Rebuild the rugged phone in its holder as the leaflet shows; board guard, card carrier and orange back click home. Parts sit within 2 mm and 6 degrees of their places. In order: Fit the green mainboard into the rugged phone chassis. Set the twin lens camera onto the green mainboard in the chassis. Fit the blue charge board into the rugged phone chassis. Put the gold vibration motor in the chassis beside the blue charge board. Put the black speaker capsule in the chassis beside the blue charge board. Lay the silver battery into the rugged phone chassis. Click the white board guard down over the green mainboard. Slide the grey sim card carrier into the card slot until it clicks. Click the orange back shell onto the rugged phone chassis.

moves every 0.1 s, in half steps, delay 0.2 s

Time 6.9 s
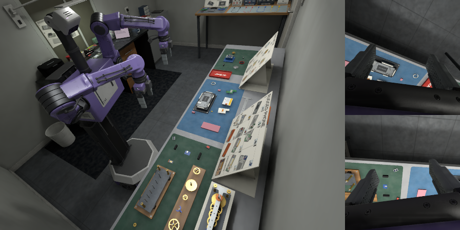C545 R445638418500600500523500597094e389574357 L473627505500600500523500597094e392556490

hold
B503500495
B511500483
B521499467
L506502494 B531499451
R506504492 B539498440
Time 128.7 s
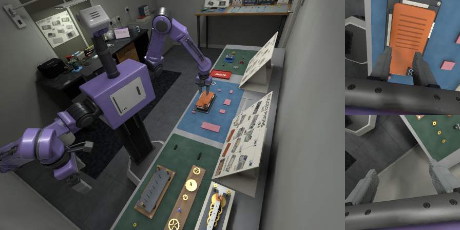C545 R402630311500600500556500417094e328613328 L529681471500600500588500452040e479557465

L502528498
hold
hold
L500500500
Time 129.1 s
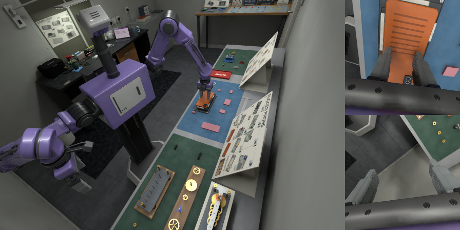C545 R401630311500600500556500417094e329613328 L530688470500600500588500452040e487561465

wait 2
L500502500
L500508500
L500512500
L500514500
L500514500
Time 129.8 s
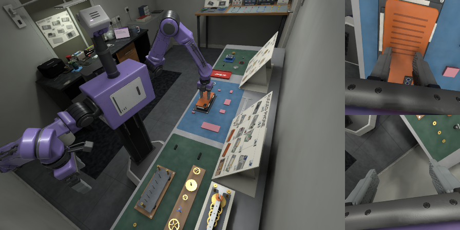C545 R401630311500600500556500417094e329613328 L530689470500600500588500452040e488562465

L500514500
L500516500
L500520500
L500524500
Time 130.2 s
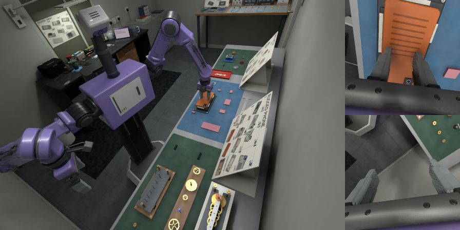C545 R401630311500600500556500417094e329613328 L530690470500600500588500452040e489562465

L500528500
L500532500
L500536500
L500542500
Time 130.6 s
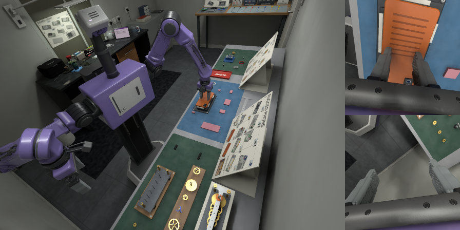C545 R401630311500600500556499417094e328613328 L530690470501600500588499452040e490562465

L506504500
L508506500
hold
hold
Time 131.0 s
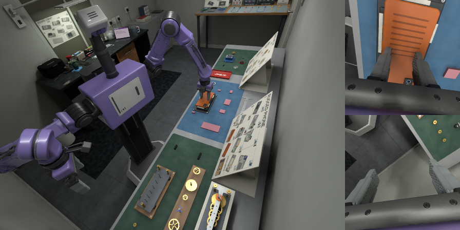C545 R400630311501600500556499417094e328613328 L530690470501600500588499452040e490563465

hold
hold
L506504502
L506498502
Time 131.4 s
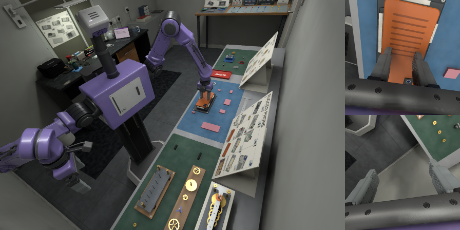C545 R401630311500600500556500417094e329613328 L531690470500600500588500452039e490562466

L506484502
L504468500
L502450500
L498434502500500498530
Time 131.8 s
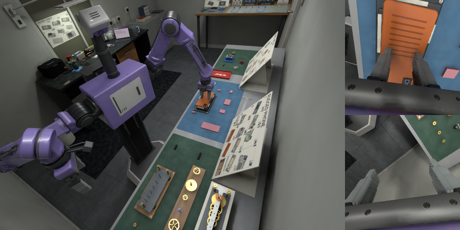C545 R402630311500600500556500417094e329613328 L531689470500600500588500452040e489562466

L490428508
L482426516500500500540e428468500
L471428525500500502524e424470498
L467432531e424476488
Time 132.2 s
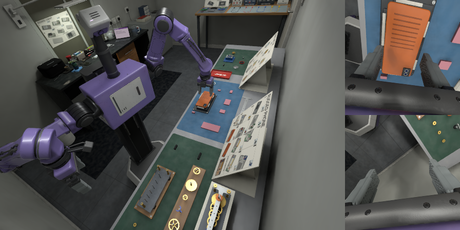C545 R401630311500600500556500417094e329613328 L531679471501600500588499452085e481558466

L473452525e442486487
Le468492489
L494490506
L500498502
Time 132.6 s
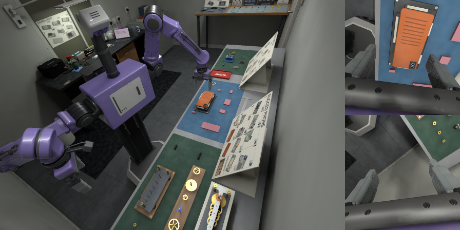C545 R401630311500600500556500417094e329613328 L526669475501600500588499452094e469554464

hold
hold
L504520492
L510544484500502500500
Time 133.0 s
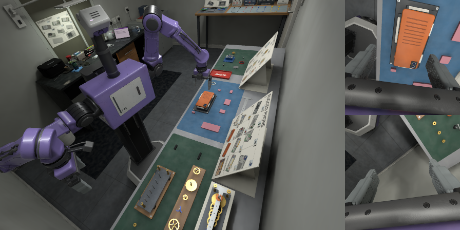C545 R402630311500600500556500417094e328613328 L526668475500600500588500452094e468553464

L519572474500504500500
L525590471500506500494
L521592475
L515584480
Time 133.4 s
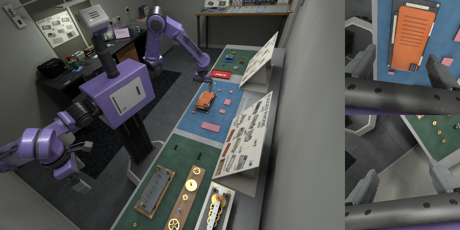C545 R401630311500600500556500417094e328613328 L528675473500600500587500451093e474555464

L506566488
L504548494e542524497
L502528500
L500514500
